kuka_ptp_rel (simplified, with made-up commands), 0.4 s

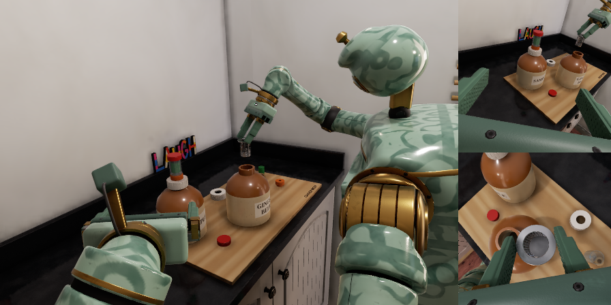R joints 87 46 -48 113 -126 108 -24, 498 -153 1176, 37 46 -81, 79 -61 1, 48. L joints 1 53 56 118 -87 98 -63, 365 390 1224, 60 -78 -19, -80 -60 -6, 110. Torso joints 325. Base. Camera 49 667 1450, 50 -80 -33, -86 -51 -6

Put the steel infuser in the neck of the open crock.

R: PTP_REL {A1 0.51, A2 1.53, A3 1.37, A4 13.98, A5 -3.24, A6 3.84, A7 15.97}
R: GRIP(46.0)
L: PTP_REL {A1 0.03, A2 0.03, A3 -0.09, A4 -0.02, A5 0.00, A6 -0.06, A7 0.02}
